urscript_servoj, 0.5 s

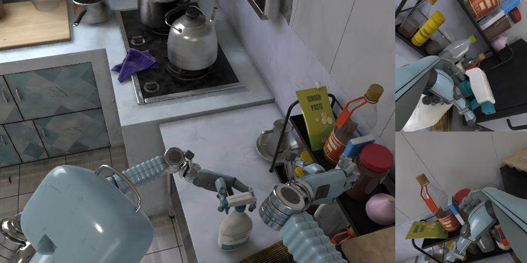R joints -35 109 53 133 -132 70 -20, 499 -351 506, 78 46 -43, 43 -89 -16, 108, tips 16 23 126, 25 155 127, 7 155 127, -11 156 122, -28 156 103. L joints 49 15 -39 63 112 -60 19, 470 -179 232, -82 -57 -6, -57 77 29, 89, tips 17 -33 126, 25 -139 128, 7 -139 127, -9 -62 70, -21 -61 60. Torso joints 459. Camera -143 -274 1236, 63 23 -74, 37 -93 2
servoj([-0.6092, 1.8976, 0.9250, 2.3174, -2.3047, 1.2284, -0.3474]) # right
rq_move(0) # right
set_thumb([0.016, 0.023, 0.126]) # right
set_index([0.025, 0.155, 0.127]) # right
set_middle([0.007, 0.155, 0.127]) # right
set_ring([-0.011, 0.156, 0.122]) # right
set_little([-0.028, 0.156, 0.103]) # right
servoj([0.8531, 0.2694, -0.6824, 1.1077, 1.9596, -1.0557, 0.3324]) # left
rq_move(44) # left
set_thumb([0.017, -0.033, 0.126]) # left
set_index([0.025, -0.139, 0.128]) # left
set_middle([0.007, -0.139, 0.127]) # left
set_ring([-0.009, -0.062, 0.070]) # left
set_little([-0.021, -0.061, 0.060]) # left
set_torso([0.459])

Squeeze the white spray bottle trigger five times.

servoj([-0.6095, 1.8972, 0.9242, 2.3156, -2.3049, 1.2267, -0.3484]) # right
servoj([0.8513, 0.2668, -0.6837, 1.1046, 1.9576, -1.0544, 0.3296]) # left
rq_move(58) # left
set_thumb([0.016, -0.039, 0.127]) # left
set_index([0.025, -0.138, 0.128]) # left
set_middle([0.007, -0.139, 0.128]) # left
set_ring([-0.010, -0.063, 0.072]) # left
set_little([-0.020, -0.062, 0.062]) # left
